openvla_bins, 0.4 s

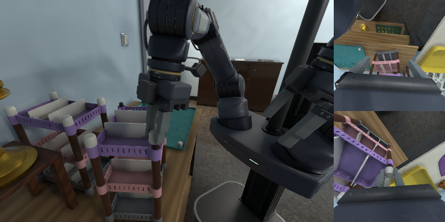R -26 50 336, -16 94 31, 63 34 -70, 25. L 236 28 335, -40 77 50, -29 42 -86, 110. Base. Camera 1273, 0 -90 -43

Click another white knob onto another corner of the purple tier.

128 135 131 128 128 128 0 128 128 128 128 128 128 255 128 128 128
